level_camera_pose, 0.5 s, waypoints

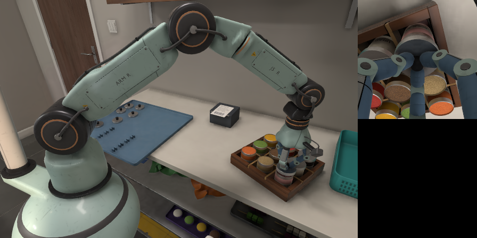R 320 499 550, 1 100 1, -96 1 27, 9, tips 0 -13 145, 11 6 145, -11 6 146. Base. Camera 605, -3 49 87, 100 6 0
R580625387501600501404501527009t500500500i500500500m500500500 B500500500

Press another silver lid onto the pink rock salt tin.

R580629387501600502404500527000t501515491i481487486m517491490
